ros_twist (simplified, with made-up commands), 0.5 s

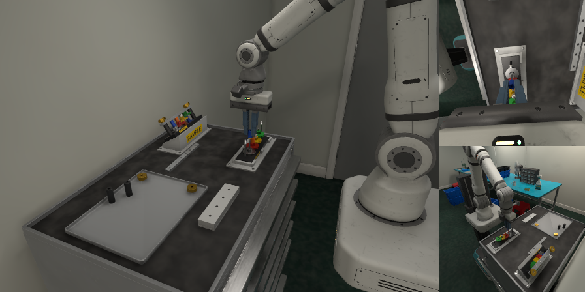R 449 -48 93, 0 0 -100, 100 -3 0, 11. Base. Camera 207 726 457, 36 -81 -46, -92 -40 -2

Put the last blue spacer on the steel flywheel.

twist: {linear: {x: -0.002, y: 0.001, z: -0.017}, angular: {x: 0.00, y: 0.00, z: 0.00}}
gripper: {position: 0.000}
cmd_vel: {linear: {x: 0.000, y: 0.000}, angular: {z: 0.000}}
